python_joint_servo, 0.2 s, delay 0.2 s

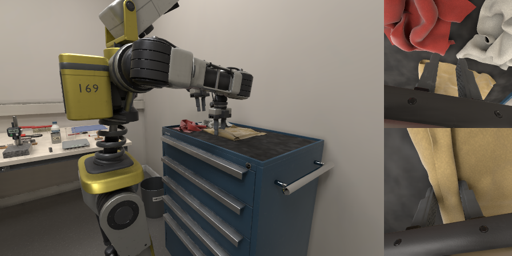R joints 82 1 -88 63 -98 88 -29, 499 36 411, 0 0 -100, 100 1 0, 32. L joints 107 41 -111 76 -67 79 -59, 533 235 508, 0 -17 -98, 100 1 0, 26. Torso joints 484. Base. Camera -117 -626 614, 55 81 -20, 83 -56 0
right.servo_j([1.434, 0.019, -1.535, 1.094, -1.705, 1.539, -0.510])
right.gripper.move(0.032)
left.servo_j([1.872, 0.723, -1.929, 1.326, -1.165, 1.384, -1.030])
left.gripper.move(0.026)
torso.move(0.484)
base.move(0.000, 0.000, 0.000)

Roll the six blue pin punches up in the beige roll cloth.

right.servo_j([1.431, 0.053, -1.538, 1.194, -1.710, 1.543, -0.444])
right.gripper.move(0.030)
left.servo_j([1.873, 0.724, -1.929, 1.329, -1.165, 1.384, -1.029])
